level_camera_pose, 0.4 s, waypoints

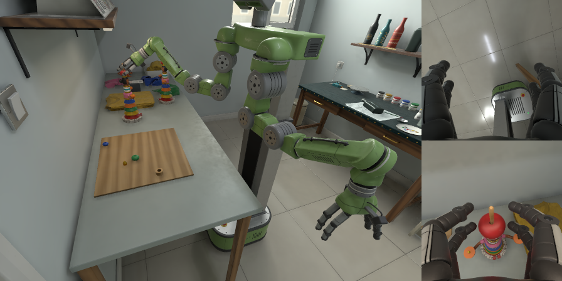R -513 337 1224, -81 57 -15, -18 1 98, 53, tips 18 -35 146, 18 34 147, -18 35 147, -18 -35 147. L 434 540 345, 9 98 -17, -100 9 1, 126, tips 18 74 147, 18 -74 147, -18 -74 147, -18 74 147. Base. Camera 664, 2 56 83, 100 -4 0
R372584556419557485482501598053t500500500i500500500m500500500r500500500 L608635336509598483400509501126t500500500i500500500m500500500r500500500 B500500500

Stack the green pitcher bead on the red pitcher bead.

R373583556419557485482500598059t500498500i500505500m500502500r500496500 L609635336509598483400509502126
